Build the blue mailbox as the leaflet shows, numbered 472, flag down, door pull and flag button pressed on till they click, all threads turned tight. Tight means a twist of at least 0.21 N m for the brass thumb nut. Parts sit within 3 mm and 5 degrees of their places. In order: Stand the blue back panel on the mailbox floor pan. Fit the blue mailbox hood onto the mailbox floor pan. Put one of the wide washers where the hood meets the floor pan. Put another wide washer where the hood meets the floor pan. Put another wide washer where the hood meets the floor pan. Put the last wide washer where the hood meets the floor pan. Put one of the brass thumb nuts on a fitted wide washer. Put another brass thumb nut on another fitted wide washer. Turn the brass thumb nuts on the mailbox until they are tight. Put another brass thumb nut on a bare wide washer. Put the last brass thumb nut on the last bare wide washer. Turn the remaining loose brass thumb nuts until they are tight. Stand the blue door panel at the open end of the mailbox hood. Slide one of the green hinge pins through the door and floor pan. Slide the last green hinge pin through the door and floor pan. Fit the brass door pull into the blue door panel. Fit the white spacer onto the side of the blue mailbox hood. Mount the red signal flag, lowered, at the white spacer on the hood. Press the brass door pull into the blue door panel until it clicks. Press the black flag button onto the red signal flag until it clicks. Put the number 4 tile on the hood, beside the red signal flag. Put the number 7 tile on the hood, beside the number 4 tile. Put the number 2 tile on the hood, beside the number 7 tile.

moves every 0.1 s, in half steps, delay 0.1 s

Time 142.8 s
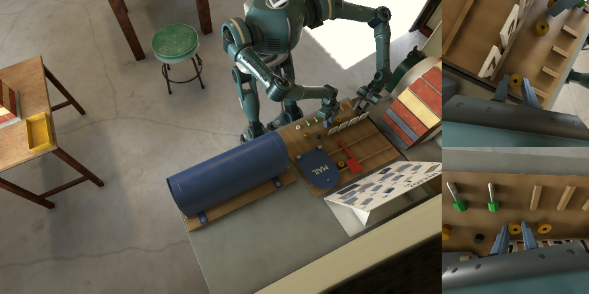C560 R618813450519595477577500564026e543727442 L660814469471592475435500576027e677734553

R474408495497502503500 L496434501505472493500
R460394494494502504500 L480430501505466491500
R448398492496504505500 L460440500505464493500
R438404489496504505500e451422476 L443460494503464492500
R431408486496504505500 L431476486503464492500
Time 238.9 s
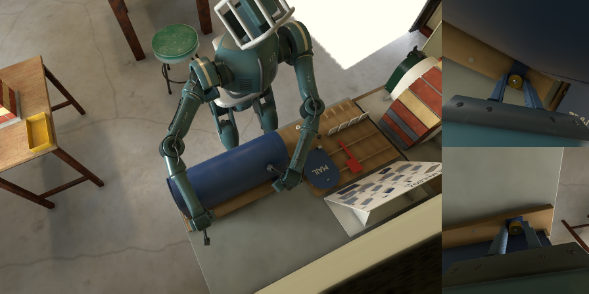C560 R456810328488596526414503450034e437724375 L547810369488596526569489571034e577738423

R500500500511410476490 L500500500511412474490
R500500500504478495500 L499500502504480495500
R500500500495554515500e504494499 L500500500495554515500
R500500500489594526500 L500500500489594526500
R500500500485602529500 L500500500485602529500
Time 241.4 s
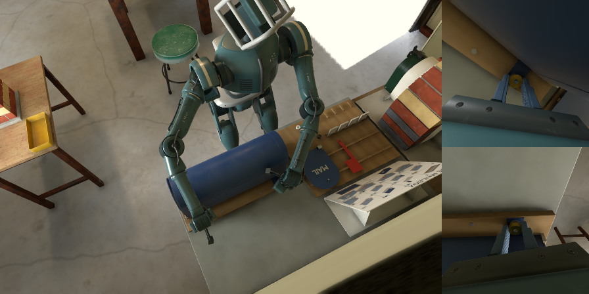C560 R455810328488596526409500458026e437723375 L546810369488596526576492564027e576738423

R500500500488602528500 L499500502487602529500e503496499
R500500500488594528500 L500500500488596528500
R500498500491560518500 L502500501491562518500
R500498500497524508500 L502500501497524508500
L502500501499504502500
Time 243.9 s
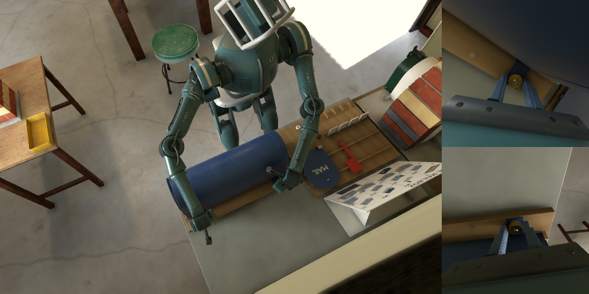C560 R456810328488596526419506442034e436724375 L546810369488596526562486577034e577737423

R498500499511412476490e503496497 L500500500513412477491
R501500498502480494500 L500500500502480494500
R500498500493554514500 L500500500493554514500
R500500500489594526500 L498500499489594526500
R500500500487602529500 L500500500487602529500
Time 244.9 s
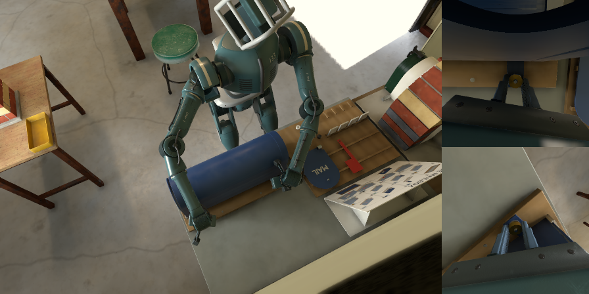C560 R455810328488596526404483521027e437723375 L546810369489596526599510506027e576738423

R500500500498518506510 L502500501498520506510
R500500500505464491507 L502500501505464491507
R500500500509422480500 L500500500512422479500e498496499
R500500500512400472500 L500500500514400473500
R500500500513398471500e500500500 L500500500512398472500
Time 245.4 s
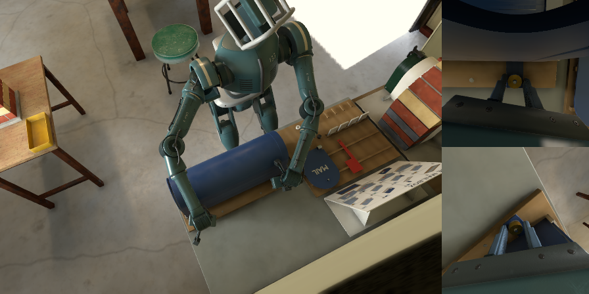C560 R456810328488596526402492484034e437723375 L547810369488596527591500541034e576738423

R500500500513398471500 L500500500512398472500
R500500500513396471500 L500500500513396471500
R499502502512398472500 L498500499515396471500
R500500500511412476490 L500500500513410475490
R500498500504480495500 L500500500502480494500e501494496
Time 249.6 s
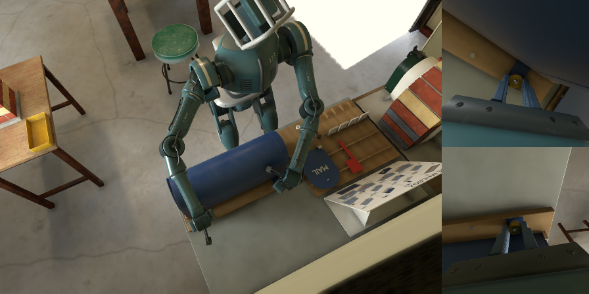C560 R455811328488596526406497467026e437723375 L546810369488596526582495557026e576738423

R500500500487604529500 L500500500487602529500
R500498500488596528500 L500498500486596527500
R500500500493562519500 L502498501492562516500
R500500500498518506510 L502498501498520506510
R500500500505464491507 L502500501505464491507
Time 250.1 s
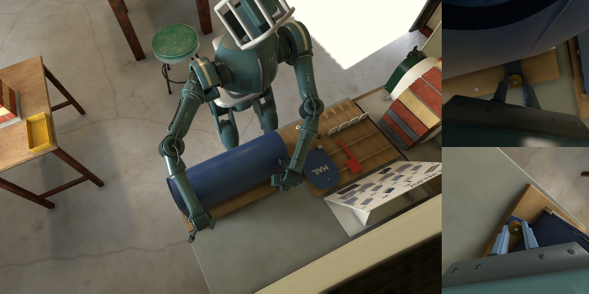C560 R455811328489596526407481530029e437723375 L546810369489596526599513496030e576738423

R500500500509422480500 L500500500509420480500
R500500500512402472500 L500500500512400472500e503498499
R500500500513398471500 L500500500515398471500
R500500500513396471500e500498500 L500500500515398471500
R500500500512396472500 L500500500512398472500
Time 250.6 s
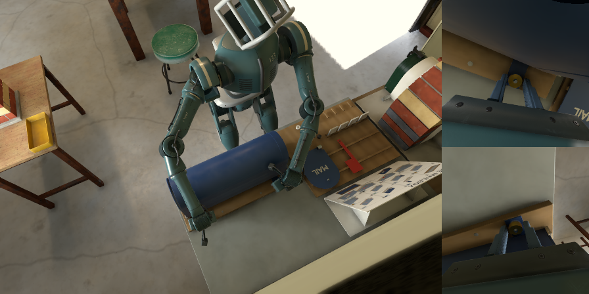C560 R455811328488596526414503450034e437724375 L547810369488596527570489571034e576738423

R500500500512396472500 L500500500513396471500e503494499
R499500502511412474483 L500500500511410474483
R500500500504480495500 L498498499502480494500
R498500499495554515500 L500500500494554517500
R500500500489594526500 L500500500488594528500
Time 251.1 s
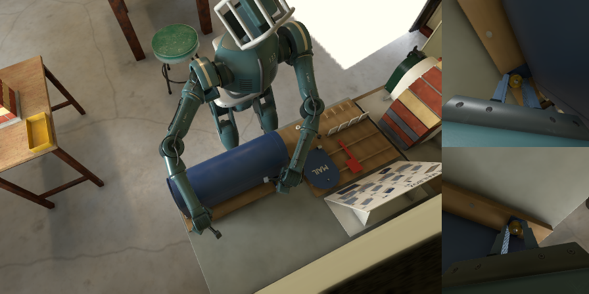C560 R455811328488596526438513423026e437724375 L547810369488596526538480590027e577738423

R500500500485602529500 L499500502488602528500
R500500500487602529500 L499500502488604528500
R500500500487602529500 L499502502487602529500e500496500
R500500500487602529500 L499502502487602529500
R500500500487596531500 L499502502488598528500
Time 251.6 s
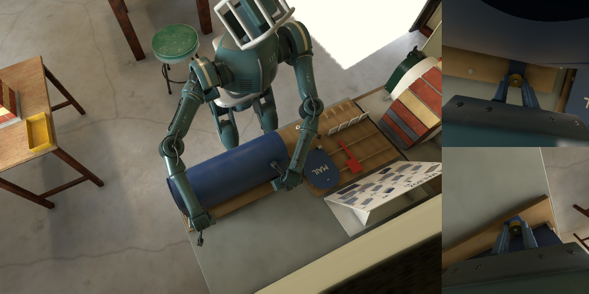C560 R455811328490596526401488504026e436723375 L546810368489596526597505524026e576737423

R500500500492564523500 L499500502491566520500
R500500500499520510510 L502502501497522509507
R500500500505464493507e506498496 L502502501505468493500
R500500500509420480500 L500500500509424480500
R500500500514400473500 L498500499512404472500
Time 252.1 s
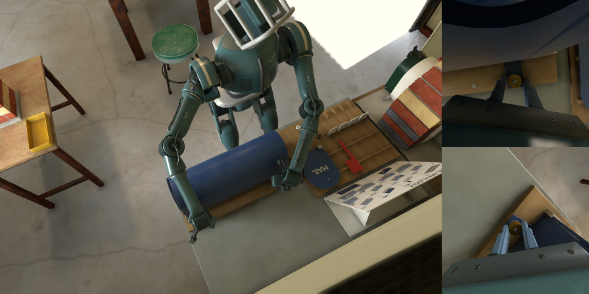C560 R455810328488596526401487503026e437723375 L547810369488596526597505524034e576738423

R500500500514398473500 L500500500512398472500e503494497
R500500500512398472500 L500500500514398473500
R499500502513398471500 L502500501515398471500
R500500500513396471500 L499500502515398471500
R500500500511410474483 L498500499511410474483
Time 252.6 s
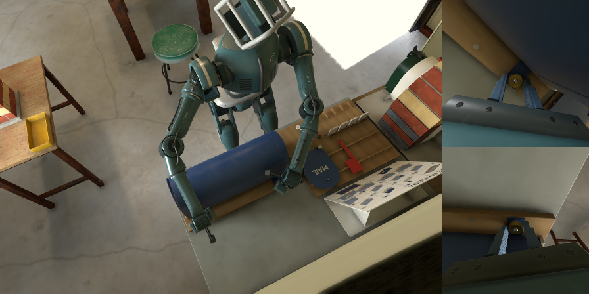C560 R455810328488596526439514422033e436724375 L546810369488596527537479591034e576738423

R500500500504478495500 L500500500502478494500
R499500502495552515500 L500500500493552514500
R499502502489592526500e503492497 L500500500489592526500e501496498
R499500502488600528500 L500500500488600528500
R500500500488600528500 L500500500488600528500
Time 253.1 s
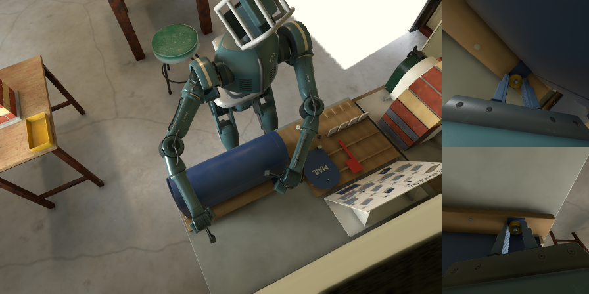C560 R455810328488596526414503449025e437723375 L547810369488596526568489573027e577738423

R500500500489594526500 L499500502489596526500
R500500500491560518500 L499500502492562516500
L502500501497526508500
hold
hold
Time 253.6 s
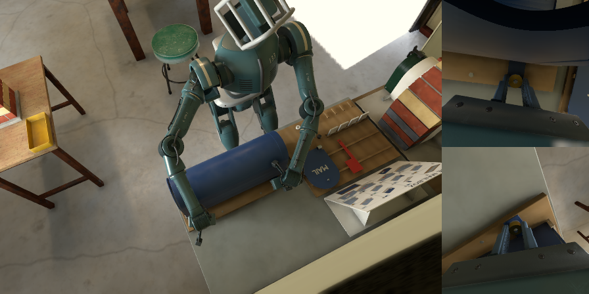C560 R455811328490596526401492491025e436723375 L546810369488596527594502535026e576738423

R500500500500512506500 L500502500497510503500
R500500500499524510500 L500502500495522507500
R500500500498528512500 L500502500497528508500
R500500500496526511500 L502500501497526508500
R500500500497518508500 L501500503498516506500
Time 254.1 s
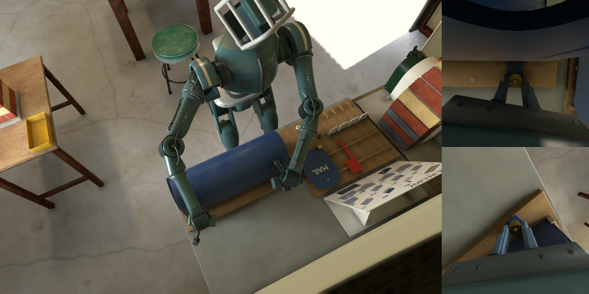C560 R455811328489596526401487508026e437723375 L546810369489596527598506519026e576738423

hold
hold
L501502503498516506500
L501502503497526509500
L502502501497530509500
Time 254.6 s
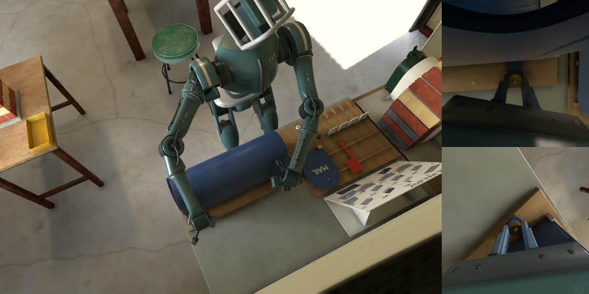C560 R455811328490596526401486511026e436723375 L546810369489596526599508512026e576738423

L502502501497530509500e501494498
L502502501497522508500
hold
hold
R500500500501502504510 L502500501499504502510
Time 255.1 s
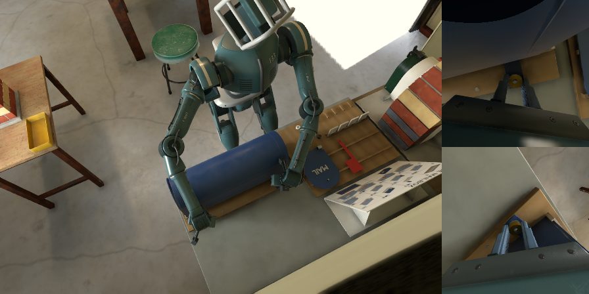C560 R455811328490596526402486511026e437723375 L546810369488596527599513497027e576738423

L502500501499504502509
hold
hold
R500496500 L498498499
R500480500 L500482500
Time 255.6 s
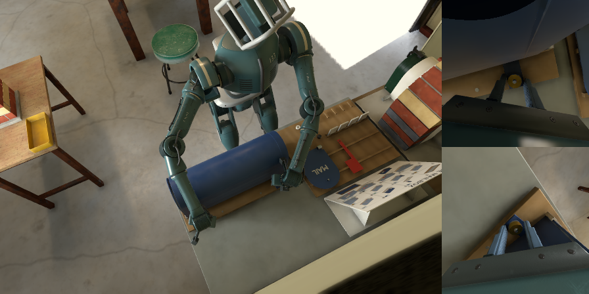C560 R456810328488596526402485511036e437723375 L547810369488596527599514496036e576738423

R498458499498500499500 L504462501498498499500
R497426490492500497500 L531454509497490497500
R498400482486500493500 L560458517493482495500
R500388481480500491500e448438526 L584476521491476495500
R503386486478500490500e445442534 L593492518491474497488
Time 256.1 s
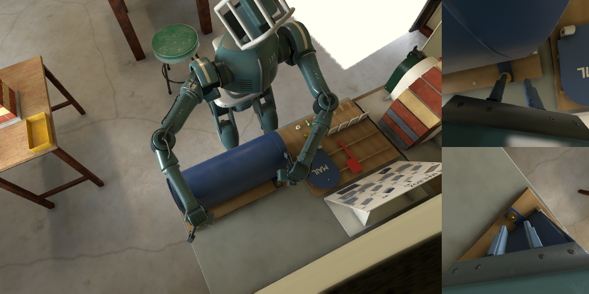C560 R455790325492598517401490513036e427712379 L557801372488597520599511506036e596733427

R505386493474500489500 L599502514491472497500
R503386497472500488500 L598502510489472496500
R500384500471500485500 L600496504489470496500e571486545
R497386501469500485500 L600494500489470496500
R495390502469502485500 L599490495488470498500
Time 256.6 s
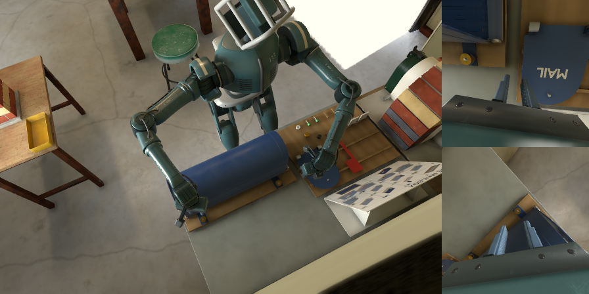C560 R456760324504599491401506513036e411704391 L584800374488599507595509531024e617731439

R493398502471502487500 L598490493488468498500
R491422501478500490500 L591504490489468500500
R494450500486500493500 L576520489489462500500
R496478499 L545520493499434502500e514504515
R498494499498500499500 L517508495509406503500e503496503
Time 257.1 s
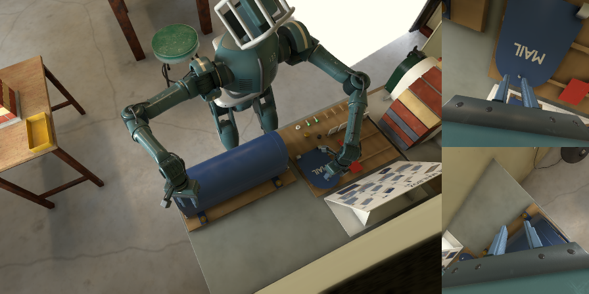C560 R454742325513596473402516512036e404705398 L604802373488599494576513564024e625731447

L501500498513390505500
L498500499514388507500
L499500502514386507500
L500502500515386505500e500496500
R500500500 L500500500515386505500
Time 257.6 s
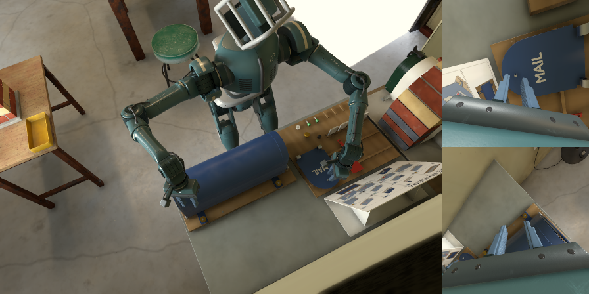C560 R454742325512596473402516512036e404705398 L604802372488599494485504599024e625731447

L500498500514386507500
L500500500514386507500
L500502500514386507500e499500497
L500500500514386507500
L500498500514386507500
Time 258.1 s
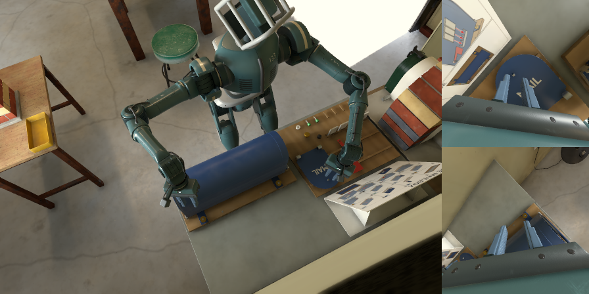C560 R454742325512596473402516512036e404705398 L604802372488599494412492546024e625732447

L499500502514388507500
L500500500514386507500e499496496
L500500500514386507500
L500500500514386507500
L500502500516386508500
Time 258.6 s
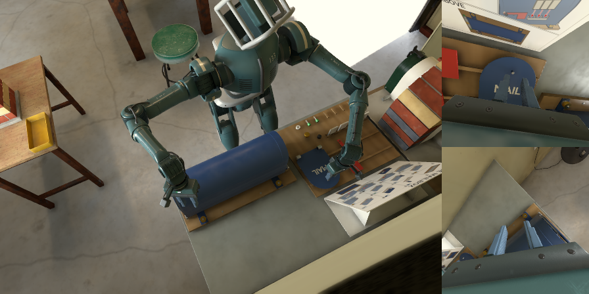C560 R454742325512596473402516512036e404705398 L604802372488599494416487447024e625731448

L500500500514386507500e499502497
L500500500515388505500
L500500500515388505500
L500500500514386507500e501496498
L498500499513394507500
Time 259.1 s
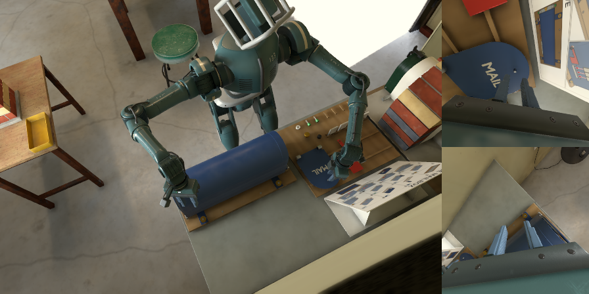C560 R454742325512596473402516512036e404705398 L604802372488599495514496401024e625732447

L500498500507432505500
L500500500504474501500
hold
L500500500500500500500
hold
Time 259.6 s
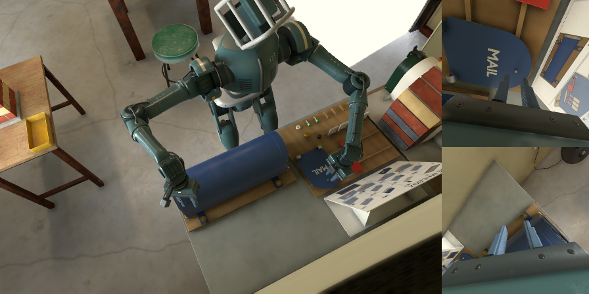C560 R454742325512596473402516512036e404705398 L604802372488599494543500410024e625732447

hold
L500512500
L501524498
L499536497
L498542499
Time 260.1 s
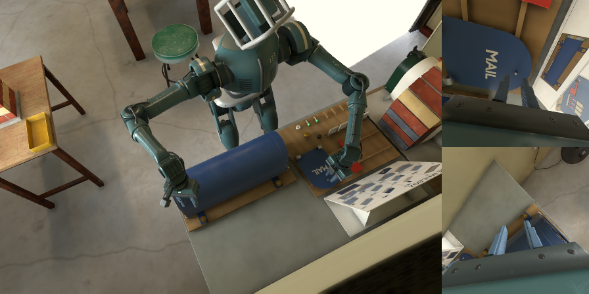C560 R454742325512596473402516512036e404705398 L604806372488599494543500410024e624734447

L500540500
L502528501
L500514500
hold
L500500500
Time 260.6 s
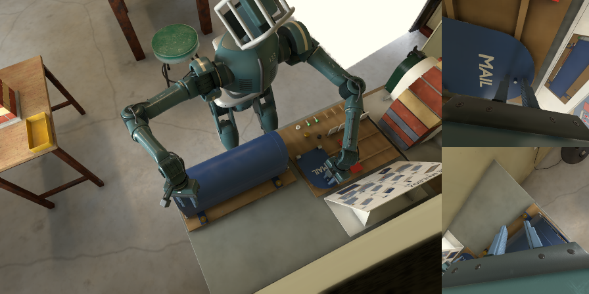C560 R454742325512596473402516512036e404705398 L604813372488599494543500410024e622738447

L500500500500500500476
hold
hold
hold
hold
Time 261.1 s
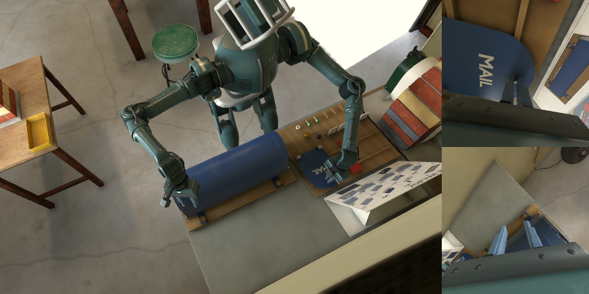C560 R454742325512596473402516512036e404705398 L605813372488599494543500410007e622738447

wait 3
L500492500
L500480500498502499500
L496462501491512497500
L491448501481522493500
L485442505476526491500
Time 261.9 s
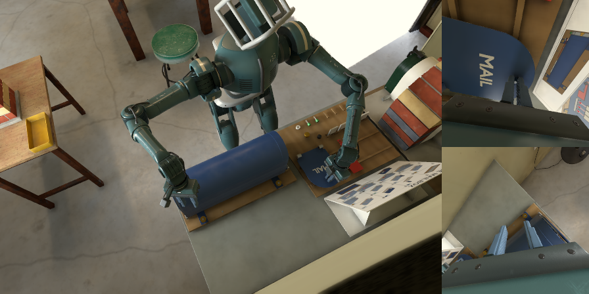C560 R454742325512596473402516512036e404705398 L604807372490599490537494407007e624736448

L480444508475526493500e535468534
L476448513477528494500e531474537
L476448515476528496500e529480538
L472450518473528497500e528486542
L471450517473528499500e527486544
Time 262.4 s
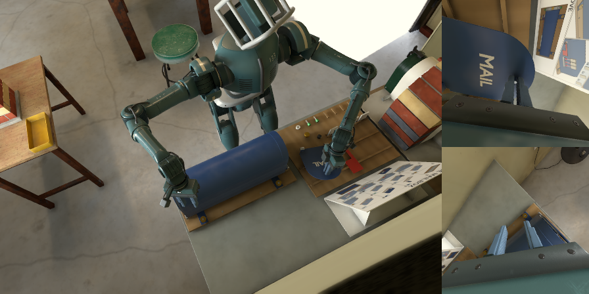C560 R454742325512596473402516512036e404705398 L598792375491594466510467406007e635729460

L469452521474526501500
L470452523474526501500
L470454525474528501500
L469454527473528503500
L468456529475528506500
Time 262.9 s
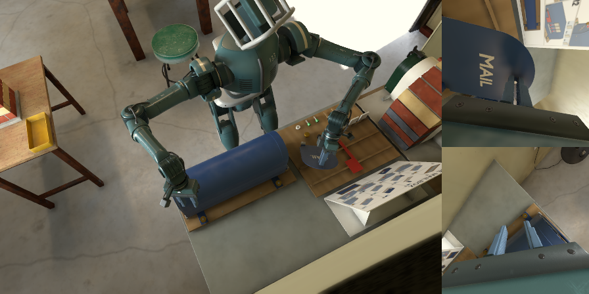C560 R454742325512596473402516512036e404705398 L590781380481584449489447416007e639727470

L468456531475528506500
L469458533476528508500
L468458535475526510500
L469460538475526510500
L470462542475528510500e508488554
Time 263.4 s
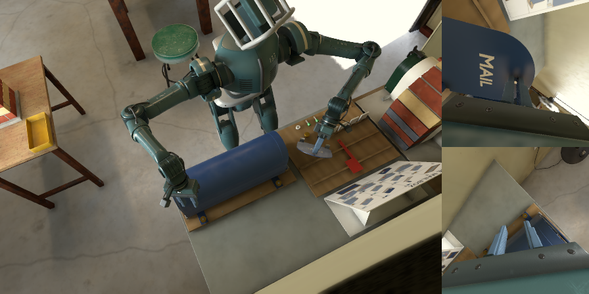C560 R454742325512596473402516512036e404705398 L581769390460566437474426438007e644726487

L469462544476528513500e506488553
L471464547478528513500e503492550
L470468549478528515500
L469468551478528515500
L467472552479528516500
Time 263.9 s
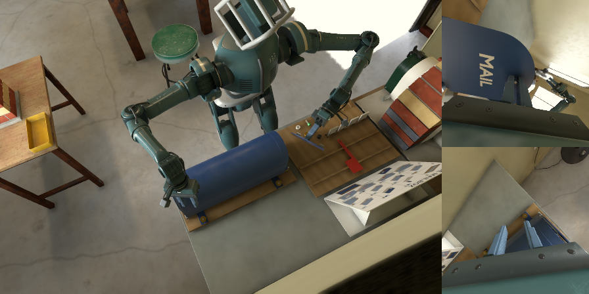C560 R454742325512596473402516512036e404705398 L573760402436546438472411463007e644725501

L464476549479530518500
L456482535480530520500
L446488519480528520500
L442496496482528521500
L445504480484528522500
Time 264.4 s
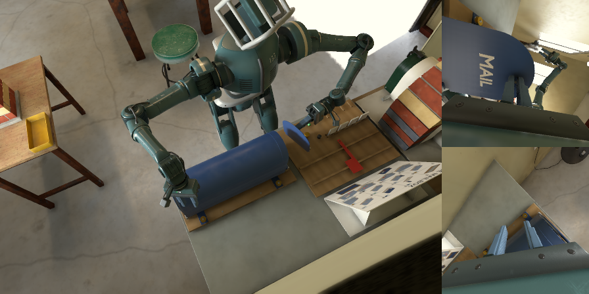C560 R454742325512596473402516512036e404705398 L560757409416523451482403486007e642736501

L452512474486526521500
L459516477487522519500e464578451
L469518485489518517500e461574467
L480518491493514514500e464560481
L489514494495508509500e475538487
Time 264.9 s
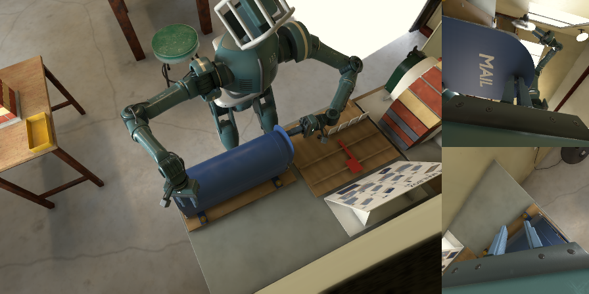C560 R454742325512596473402516512036e404705398 L550761404405503468497400499007e633755490

L495510496497504503500e487518493
L498506499499502502500
hold
L499500502500502500500
hold
